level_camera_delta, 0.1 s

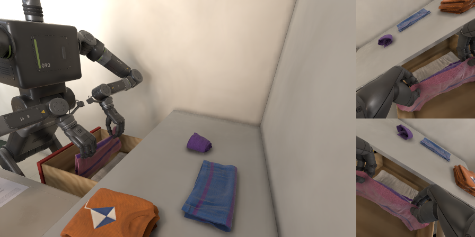R -342 496 704, -5 98 19, 95 11 -30, 0, tips 17 42 123, 22 59 126, 4 56 125, -13 50 122, -27 52 109. L -290 496 863, -15 98 -13, -95 -10 30, 3, tips 16 -42 121, 20 -61 125, 4 -61 125, -12 -56 121, -27 -58 109. Base. Camera 1304, 4 40 92, 100 -9 0

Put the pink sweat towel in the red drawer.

R505513499499500500500t501517493i499486495m501494497r500500500l500500500 L504513498501501499497t501488495i500510497m501505498r500500500l500500500 B500500500
